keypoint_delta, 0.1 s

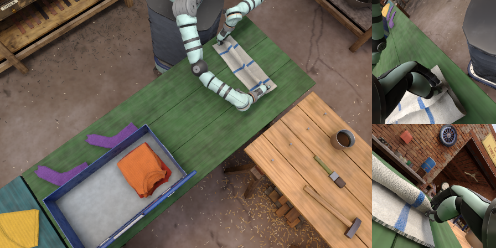R 463 1437 674, 49 79 38, 70 -61 37, 8, tips 14 29 104, 18 49 105, 3 50 105. L 243 1434 983, 24 95 19, 70 -31 65, 8, tips 12 -29 104, 17 -49 105, 4 -51 105. Base. Camera 1470, 2 95 31, 100 -2 0

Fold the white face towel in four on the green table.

R499501499488510493512489506t499493500i499510500m500508500 L499501499512495511487506488t501508501i500490501m500492501 B500500500
